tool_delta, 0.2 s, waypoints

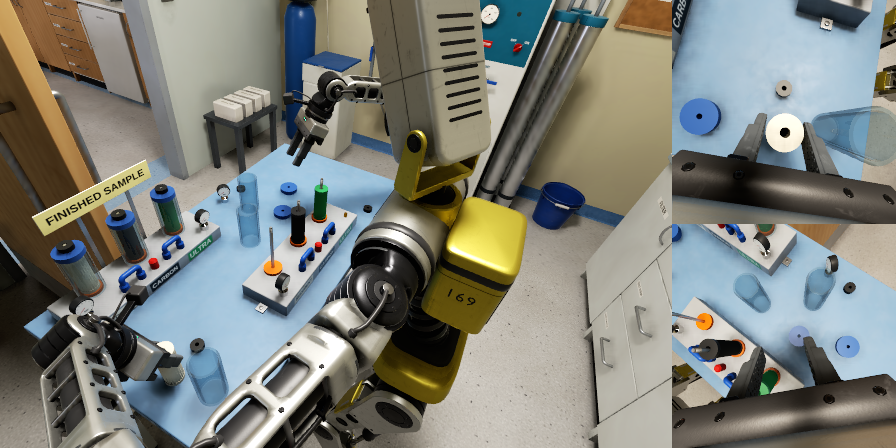R -75 492 838, -44 88 -18, -37 0 93, 48. L -269 627 322, 21 88 42, 89 0 -46, 43. Base. Camera 717, 5 66 75, 100 -8 0

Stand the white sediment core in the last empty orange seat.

R500500500 L500500500500500500486 B500500500
